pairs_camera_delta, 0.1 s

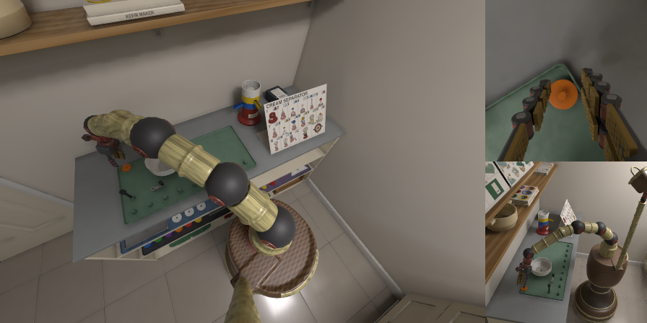R -672 -6 868, -34 49 80, 2 -85 53, 40. Base. Camera 816, 1 -53 -85

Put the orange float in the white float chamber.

position x=-1 y=+3 z=+5 rotation rx=+0.5 ry=+0.5 rz=+1.5 | base forward=+0 left=+0 turn_left=+0.0
